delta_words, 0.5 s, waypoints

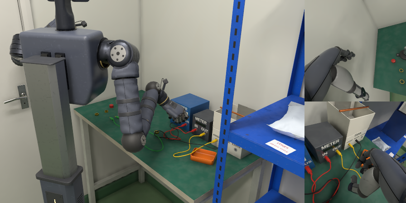R 128 644 1263, 12 94 31, 91 3 -42, 10, tips 17 30 106, 17 65 108, 6 44 74, -10 40 66, -22 39 59. L -424 382 1674, 0 100 0, -29 0 -96, 96, tips 15 12 123, 21 -106 124, 4 -106 125, -13 -107 122, -28 -104 102. Base. Camera 785, 0 39 92, 100 0 0

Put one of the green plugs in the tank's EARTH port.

R left 155 down 14 away 113 tipnear 2 ccw 26 tipright 3 close 1t500500500i500500500m500500500r500500500l500500500 L right 0 B500500500
